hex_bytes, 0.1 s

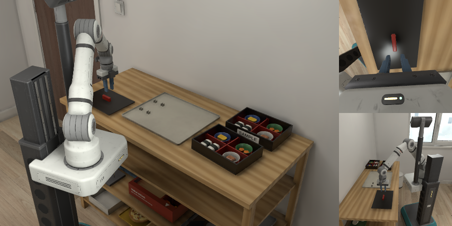R -327 978 1879, 1 100 0, 67 0 74, 28. Base. Camera 1073, 0 52 86, 100 0 0

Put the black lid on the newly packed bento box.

8617FC865800800800BF3800800800
